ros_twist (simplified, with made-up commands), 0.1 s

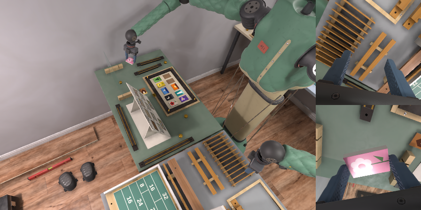R 715 -700 215, 16 5 -99, -52 85 -4, 67. L 503 408 334, 0 0 -100, 92 39 0, 58. Base. Camera 1039 434 1267, -25 -50 -83, -89 45 1

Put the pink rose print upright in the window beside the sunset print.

right_twist: {linear: {x: -0.209, y: 0.153, z: -0.094}, angular: {x: 0.00, y: 0.03, z: 0.73}}
right_gripper: {position: 0.062}
left_twist: {linear: {x: 0.000, y: 0.000, z: 0.000}, angular: {x: 0.00, y: 0.00, z: 0.00}}
left_gripper: {position: 0.058}
cmd_vel: {linear: {x: 0.000, y: 0.000}, angular: {z: 0.00}}
